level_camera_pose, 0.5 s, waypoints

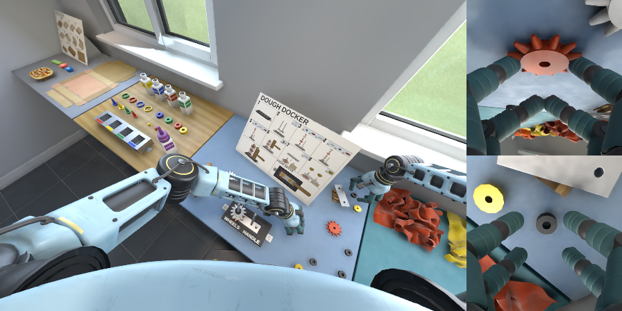R 532 659 261, 2 100 0, -27 0 96, 32, tips 18 -25 131, 19 24 131, -19 25 131, -19 -24 131. L 252 677 145, 57 82 -11, 18 0 98, 39, tips 18 28 131, 19 -27 131, -19 -7 125, -19 7 124. Base. Camera 702, 0 83 56, 100 0 0
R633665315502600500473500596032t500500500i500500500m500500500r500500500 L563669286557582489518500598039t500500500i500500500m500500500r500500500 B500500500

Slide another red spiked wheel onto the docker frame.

Ri500501500 L561664287557582490518500598024t500488498i500517496m500495503r500505503
